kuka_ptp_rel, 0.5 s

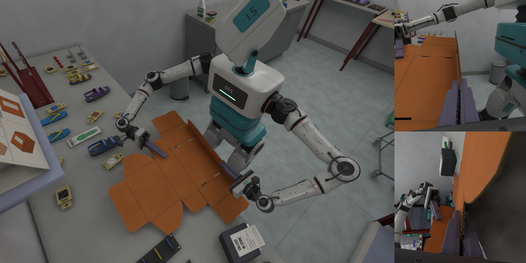R joints 71 32 -89 57 -22 77 -10, 504 -41 906, -28 92 -28, 2 -29 -96, 3. L joints 82 79 -116 106 -10 64 69, 318 178 916, -13 -97 -21, -98 10 15, 3. Torso joints 329. Base. Camera 777 431 1730, -47 -45 -76, -74 67 6

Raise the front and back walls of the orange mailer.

R: PTP_REL {A1 -1.93, A2 0.54, A3 2.24, A4 -0.44, A5 -2.48, A6 -0.91, A7 -22.59}
R: GRIP(0.5)
L: PTP_REL {A1 2.16, A2 2.98, A3 0.74, A4 7.31, A5 -7.83, A6 -9.58, A7 1.88}
L: GRIP(0.1)
SET_torso({t1 -1.0})
